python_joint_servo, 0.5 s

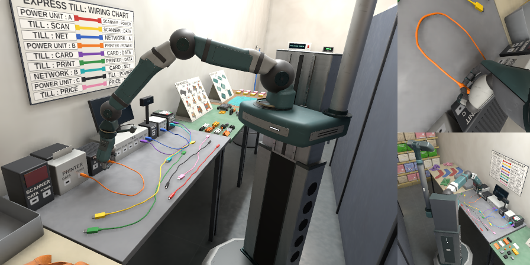R joints 32 69 71 28 -76, 570 -351 846, -28 -51 -81, 68 49 -55, 0, tips 16 37 105, 19 56 108, 6 46 62. Torso joints 752. Base. Camera 757 590 1343, -51 -78 -36, -85 53 5
arm.servo_j([0.555, 1.197, 1.231, 0.496, -1.325])
arm.gripper.move(0.000)
arm.move_thumb(0.016, 0.037, 0.105)
arm.move_index(0.019, 0.056, 0.108)
arm.move_middle(0.006, 0.046, 0.062)
torso.move(0.752)
base.move(0.000, 0.000, 0.000)

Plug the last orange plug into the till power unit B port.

arm.servo_j([0.560, 1.253, 1.163, 0.507, -1.328])
arm.move_thumb(0.021, 0.056, 0.094)
arm.move_index(0.023, 0.035, 0.094)
arm.move_middle(0.006, 0.046, 0.060)
